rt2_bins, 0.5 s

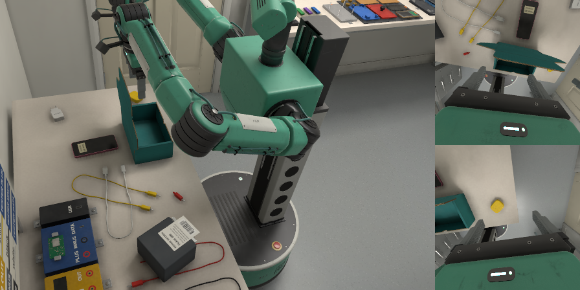R 450 -363 187, 0 0 -100, 0 -100 0, 110. L 481 -26 288, -1 1 -100, 2 -100 -1, 95. Base. Camera 672 893 979, -34 -63 -70, -92 36 12

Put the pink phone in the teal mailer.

0 128 128 128 128 128 128 0 204 111 102 128 129 131 35 128 128 128
